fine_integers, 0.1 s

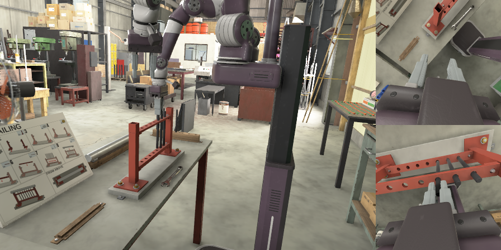R 401 30 274, 0 0 -100, 1 -100 0, 11. L 297 402 472, 18 -30 -94, -85 -52 1, 42. Base. Camera -86 1177 527, 28 -93 -24, -95 -30 5
40068,2961,27413,31402,91,-61,1112,29725,40181,47199,25577,-14275,4557,4191,0,0,0

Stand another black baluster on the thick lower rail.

39981,2975,27230,31379,91,-268,12,29693,40176,47209,25585,-14282,4552,4191,-25,2,1
